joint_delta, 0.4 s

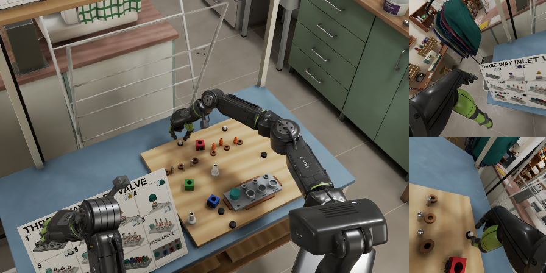R joints 92 52 -101 40 123 -53 -42, 637 -488 57, 4 1 -100, 94 34 4, 10, tips 15 29 124, 15 65 125, 7 43 74, -10 40 66, -21 39 59. L joints 117 29 -74 72 78 -97 41, 566 163 371, 0 0 -100, -100 0 0, 96, tips 15 12 123, 21 -106 124, 4 -106 125, -13 -107 122, -28 -104 102. Torso joints 390. Base. Camera 112 527 1287, 26 -63 -73, -91 -42 3

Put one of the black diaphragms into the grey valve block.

R496499501500499504500501t499500500i499501500m499500500r500500499l500500499 L500499500499500500499500 B500500500
